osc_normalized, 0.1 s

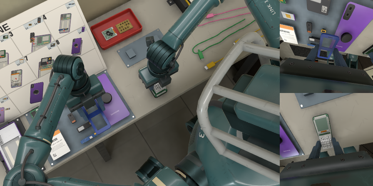R 339 -25 37, 0 0 -100, -21 -98 0, 37. L 395 190 69, -34 6 -94, -19 -98 1, 49. Base. Camera 92 280 1059, 24 -22 -94, -68 -73 0

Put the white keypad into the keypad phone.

[-0.001, 0.001, -0.005, 0.000, -0.002, 0.006, 0.47, 0.000, 0.000, 0.000, 0.000, 0.000, 0.000, 0.28, 0.000, 0.000, 0.000]
